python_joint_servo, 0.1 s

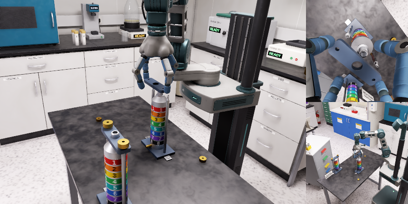R joints 9 -57 11 90 -6 79 -42, 459 262 279, -2 0 -100, -12 99 1, 117, tips 0 -67 157, 55 0 157, 0 69 157, -54 0 157. Torso joints 580. Base. Camera 801 999 573, -38 -83 -42, -92 40 4
arm.servo_j([0.149, -1.000, 0.197, 1.572, -0.104, 1.385, -0.735])
arm.gripper.move(0.117)
arm.move_thumb(0.000, -0.067, 0.157)
arm.move_index(0.055, 0.000, 0.157)
arm.move_middle(0.000, 0.069, 0.157)
arm.move_ring(-0.054, 0.000, 0.157)
torso.move(0.580)
base.move(0.000, 0.000, 0.000)

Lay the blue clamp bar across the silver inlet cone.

arm.servo_j([0.156, -1.028, 0.173, 1.603, -0.080, 1.370, -0.738])
arm.gripper.move(0.102)
arm.move_thumb(0.000, -0.049, 0.156)
arm.move_index(0.040, 0.000, 0.155)
arm.move_middle(-0.003, 0.039, 0.154)
arm.move_ring(-0.039, 0.000, 0.155)
